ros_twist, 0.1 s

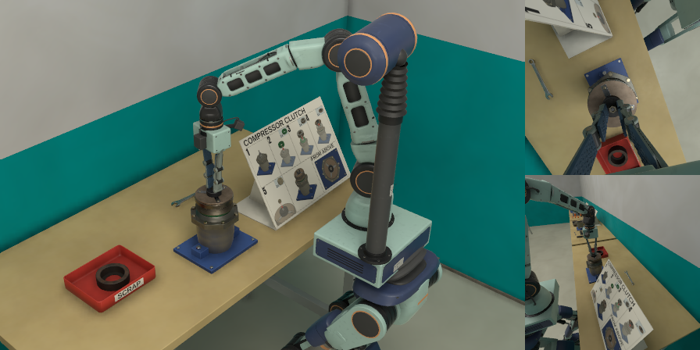R 385 260 227, -1 0 -100, -99 15 1, 20. Base. Camera -790 1428 1259, 55 -65 -52, -76 -65 1

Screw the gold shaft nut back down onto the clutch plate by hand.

twist: {linear: {x: 0.000, y: 0.000, z: 0.000}, angular: {x: 0.00, y: 0.00, z: 0.25}}
gripper: {position: 0.020}
cmd_vel: {linear: {x: 0.000, y: 0.000}, angular: {z: 0.00}}
